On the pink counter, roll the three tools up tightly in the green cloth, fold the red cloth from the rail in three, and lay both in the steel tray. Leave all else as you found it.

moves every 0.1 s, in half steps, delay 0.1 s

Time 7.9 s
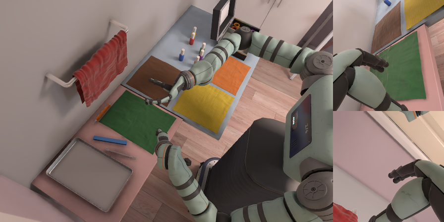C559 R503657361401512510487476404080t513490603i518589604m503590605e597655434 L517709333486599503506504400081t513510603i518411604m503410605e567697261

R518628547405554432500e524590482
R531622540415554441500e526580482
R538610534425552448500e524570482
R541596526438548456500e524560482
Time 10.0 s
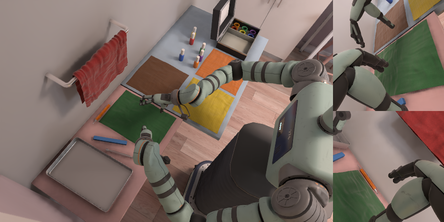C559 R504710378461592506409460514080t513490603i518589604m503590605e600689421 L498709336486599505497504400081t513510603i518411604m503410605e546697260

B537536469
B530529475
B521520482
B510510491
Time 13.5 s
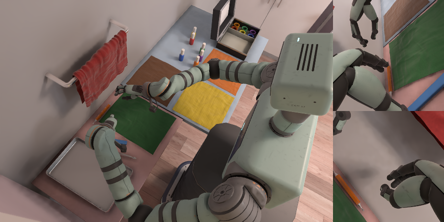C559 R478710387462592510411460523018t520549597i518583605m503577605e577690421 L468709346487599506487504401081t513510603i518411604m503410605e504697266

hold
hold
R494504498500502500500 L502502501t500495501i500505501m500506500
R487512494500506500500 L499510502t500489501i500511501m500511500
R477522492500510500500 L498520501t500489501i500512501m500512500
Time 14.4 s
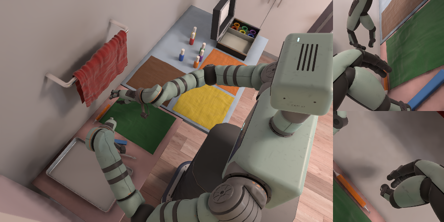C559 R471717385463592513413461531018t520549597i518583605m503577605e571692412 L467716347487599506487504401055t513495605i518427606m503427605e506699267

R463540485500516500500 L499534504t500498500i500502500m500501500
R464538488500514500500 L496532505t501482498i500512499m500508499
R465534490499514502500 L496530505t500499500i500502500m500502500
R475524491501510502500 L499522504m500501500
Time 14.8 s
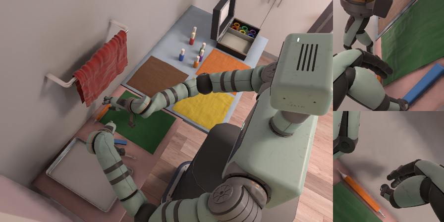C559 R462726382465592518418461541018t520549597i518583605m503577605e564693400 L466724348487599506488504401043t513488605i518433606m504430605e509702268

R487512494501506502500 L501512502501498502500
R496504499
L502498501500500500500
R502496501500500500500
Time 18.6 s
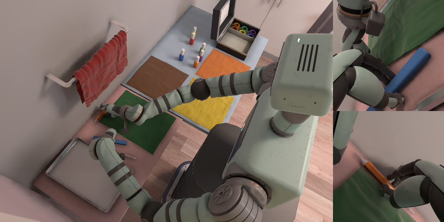C559 R457742384465592518418460542018t520549597i518583605m503577605e559691392 L465739349487599506488504401023t512480605i518444605m504444606e514706271

Lt501493499i500505500m500506499
Lt501493499i500505500m500506499
Lt501497499i500505500m500501499
Lt501494499i500502499m500502499
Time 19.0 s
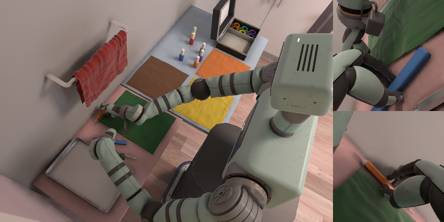C559 R457742384465592518418460542018t520549597i518583605m503577605e559691392 L465739349487599506488504401015t512477605i518449606m503450606e514706271

Lt502488497i500505498m500503499
Lt502482494i499509496m500506497
Lt502481494
Li499510496m500507497
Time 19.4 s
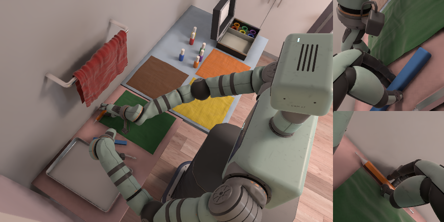C559 R457742384465592518418460542018t520549597i518583605m503577605e559691392 L465739349487599506488504401013t512475605i518449605m503450605e514706271

hold
hold
L502500501
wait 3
Ri500491501
Ri500478501
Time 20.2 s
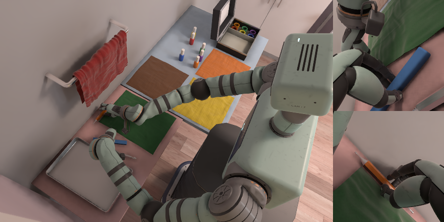C559 R457742384465592518418460542018t520549597i518583605m503577605e559691392 L465739349487599506488504401013t512475605i517450605m503450605e514706271

Ri502482502
Ri501485501
Rt499501500i502488501
Rt497502499i501486500
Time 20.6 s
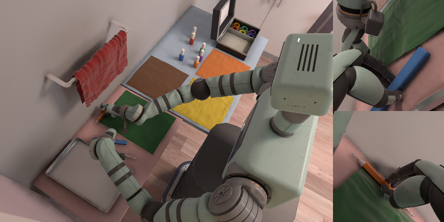C559 R457742384464592518418460542011t521549597i519568608m503577605e559691392 L465739349487599506488504401013t512475605i517450605m503450605e514706271

Rt495504498i501485499
Rt494505497
Rt494507495
Rt495508494
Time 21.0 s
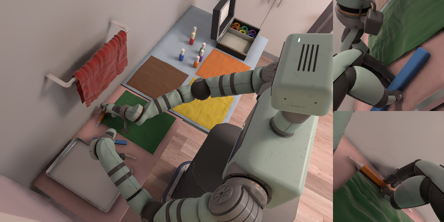C559 R457742383464592518419460542010t517548598i521566608m503577605e559691392 L465739349487599506488504401013t512475605i517450605m503450605e514706271

hold
hold
R504496501 L502498501
R504490501 L502492501
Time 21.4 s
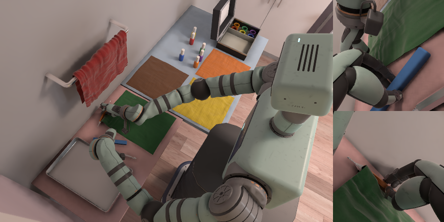C559 R457742383464592518419460542008t513551595i522566608m503577605e559691392 L465739349487599506488504401013t512475605i517450605m503450605e514706271

R504480501 L502480501
R508470500 L501468498500498500500
R520470503499504502500 L495462495500490500500
R533476507501508502500 L488460492500480500500
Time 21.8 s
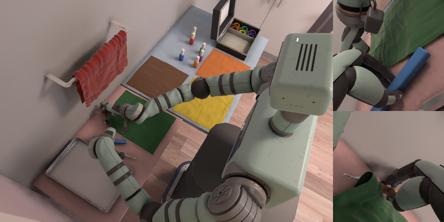C559 R457739384465592518418460542006t509551595i522562608m504577605e560691395 L464736349487599506489504401013t512475605i517450605m503450605e513705270

R549488511503510503500e531522523 L477466487502468501500t501482494
R556498514501512502500 L469474483502458501500e506504500
R558502516501514502500 L468480481500456500500e508506502
R555504517503514503500 L472484482500460500500
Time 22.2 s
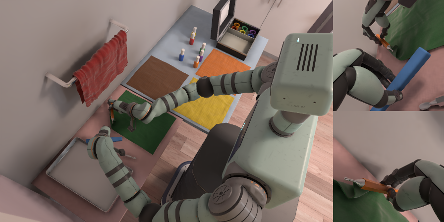C559 R467736386464591521422459547006t509551595i522561608m504577605e567697400 L459729346486599504512505401013t512475605i517450605m503450605e513705269

R542504512501510502500 L480488488499472502500
R527500507501508502500 L490492493499484502500
R515500504 L497494497
hold
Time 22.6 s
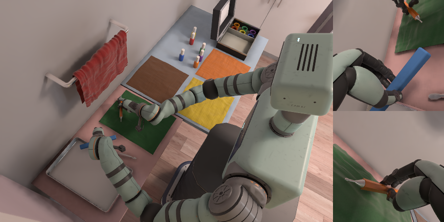C559 R476737389464590525427456553006t509551595i522561608m504577605e574702401 L454727343485599500533505406013t511475605i517450605m503450605e513705269

hold
hold
R501496498500504500500 L498496491500492500500
R499496498500510500500 L493496481500484500500
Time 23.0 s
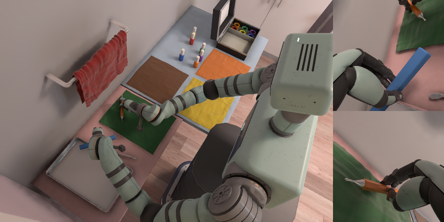C559 R476737389465590526428456554006t509551595i522561608m504577605e575702401 L454727343485599500534505406013t511475605i517450605m503450605e513705269

R499498498500520500500 L484496469500474500500
R497500495500526500500 L476498460500466500500
R495500495500530500500 L478498461499466502500
R495498495500532500500 L483496470499474502500
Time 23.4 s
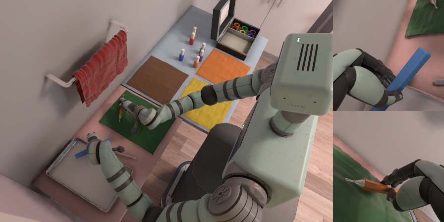C559 R475738389469590531437457564006t509551595i522561608m504577605e572703394 L450727335486599497553505416013t511475605i517450605m503450605e515707267

R497500495500532500500e463480454 L492496483500486500500
R497502495500530500500 L500496494500494500500
R497504497502526501500e462470466
R501508498502520501500
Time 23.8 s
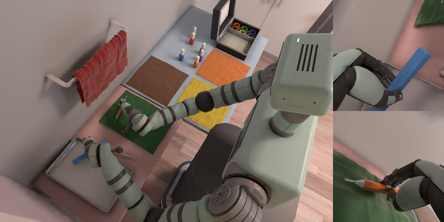C559 R474739388477590536452457576006t509551595i522561608m504577605e565700383 L448727332486599496561505421013t511475605i517450605m503450605e516707266

R502506501500514500500e476476483
R502504499498508499500
R502500501
hold
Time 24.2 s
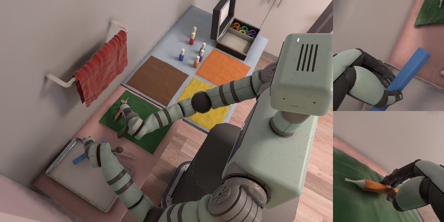C559 R474741387481590539461456581006t509551595i522561608m504577605e560695379 L448727332486599496561505421013t511475605i517450605m503450605e516707266

hold
Rt505500501i501507500m500499500
Rt508501502i499519499m500498500
Rt511501501i497520498
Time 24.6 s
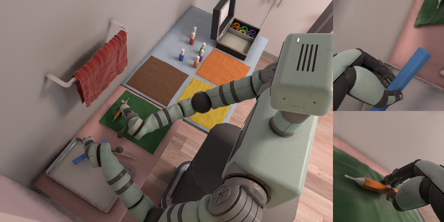C559 R474741387481590539461457581007t510550596i523564608m504577605e560695379 L448727332486599496561505421013t511475605i517450605m503450605e516707266

Rt506501500i496516497m500499500
Rt499500500m500501500
Rt495500500i499508498m500501500
hold
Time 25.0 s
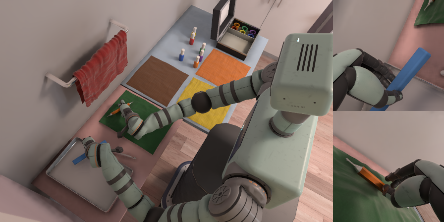C559 R474741387481590539461457581014t517551597i519580607m504576605e560695379 L448727332486599496561505421013t511475605i517450605m503450605e516707266

Rt497500499i500506498
Ri499502499
Ri499501499
Ri500504499
